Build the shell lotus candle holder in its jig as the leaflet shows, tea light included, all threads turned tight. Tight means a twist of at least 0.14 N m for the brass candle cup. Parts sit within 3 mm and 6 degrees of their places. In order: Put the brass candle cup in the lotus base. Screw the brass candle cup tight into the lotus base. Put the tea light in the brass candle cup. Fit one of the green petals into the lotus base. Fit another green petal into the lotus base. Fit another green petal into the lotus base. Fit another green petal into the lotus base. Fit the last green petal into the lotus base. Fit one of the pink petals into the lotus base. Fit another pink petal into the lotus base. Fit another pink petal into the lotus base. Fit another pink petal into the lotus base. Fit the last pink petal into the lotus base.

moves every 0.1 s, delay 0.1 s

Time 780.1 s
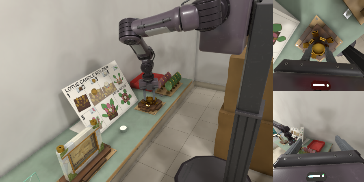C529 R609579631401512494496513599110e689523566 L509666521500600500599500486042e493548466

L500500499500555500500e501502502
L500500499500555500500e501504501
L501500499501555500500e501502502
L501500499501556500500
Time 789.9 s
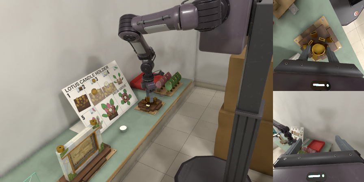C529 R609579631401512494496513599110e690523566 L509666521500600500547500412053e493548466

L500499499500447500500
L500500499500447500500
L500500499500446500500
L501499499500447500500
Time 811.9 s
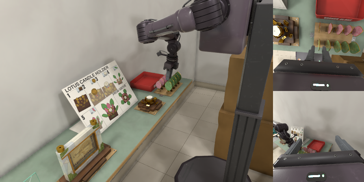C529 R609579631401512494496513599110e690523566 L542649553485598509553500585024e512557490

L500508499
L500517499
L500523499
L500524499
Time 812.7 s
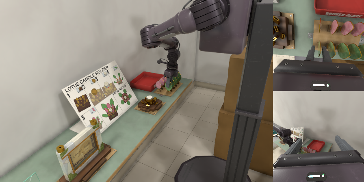C529 R609579631401512494496513599110e690523566 L542663553485598509553500585024e515563490

hold
L501499498
L501499498500501499476
hold
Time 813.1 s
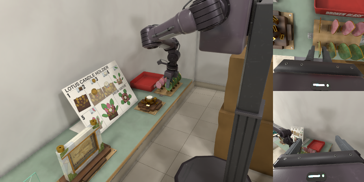C529 R609579631401512494496513599110e690523566 L542664553486599509553500585024e515563490

L500499499500500500500
hold
hold
hold
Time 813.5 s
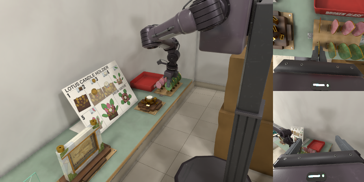C529 R609579631401512494496513599110e690523566 L542664553486599509553500585003e515563490

L501498498
L500489498
L500478498
L499469497501500500500
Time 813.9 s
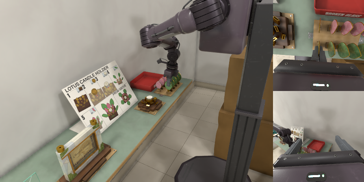C529 R608579631401512494496513599110e690523566 L542659553486599509554500584002e514561490

L496465494502499499500
L489469484506497497500
L481477472510496496500
L475486463514495494500
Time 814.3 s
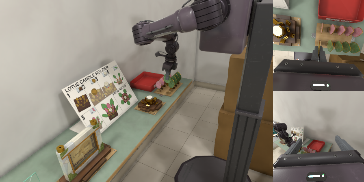C529 R609579632401511494496513599110e690523566 L538646547489598518550490586002e502556478

L472493459516494492500
L472497457516494492500
L473499457516494493500e486494409
L473501457517494493500e499492407
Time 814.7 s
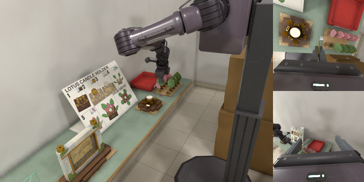C529 R608579631401512494496513599110e690523566 L525644529497592540540465585002e490555440

L472503458517494493500
L470506459517494493500
L470509459517494493500
L470510459516494493500
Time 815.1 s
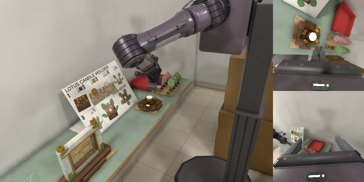C529 R609579631401511494496513599110e690524566 L513647511502579561527441576002e498552405

L472511461515495494500
L479516470512496496500
L487520481508497497500
L494520491
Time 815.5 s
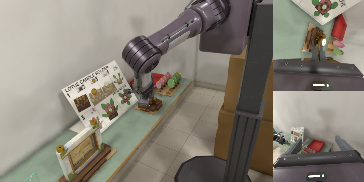C529 R609579631401512494496513599110e689524566 L504654498503567574518426565002e505552395

L498518498501499500500
L500511500
L501503499500500500500
hold
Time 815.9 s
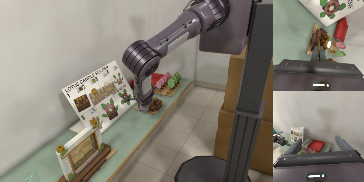C529 R608579631401512494496513599110e689524566 L503659498502566575518426565002e504554397

hold
hold
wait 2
L501500500
L501501501500499499500
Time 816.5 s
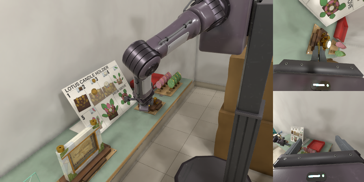C529 R608579631401512494496513599110e689524566 L503659498502566575518426565002e504555397

L501502501
L501502501
L501502502
L501503502e496501506
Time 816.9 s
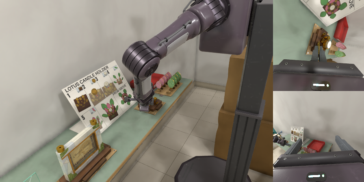C529 R608579631401512494496513599110e689524566 L503660499502566575516426565002e504556398

L501503502
L501503503
L501503503
L501503503
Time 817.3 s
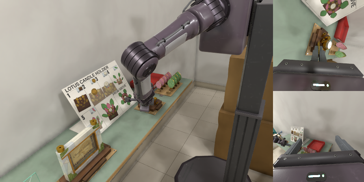C529 R608579631401512494496513599110e689524566 L504661500502566575516426565002e502557400

L501503503
L501503503
L501503502
L500502501
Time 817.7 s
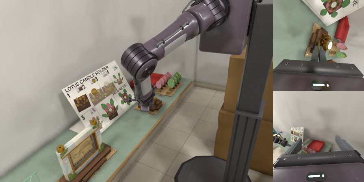C529 R609579631401512494496513599110e689524566 L504663502502566575516426565002e502558402

L500500499
hold
hold
hold
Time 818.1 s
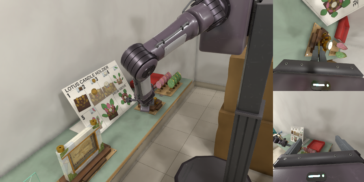C529 R608579631401512494496513599110e689524566 L504663502502566575516426565002e502558402

hold
hold
L500499499501500501528
hold
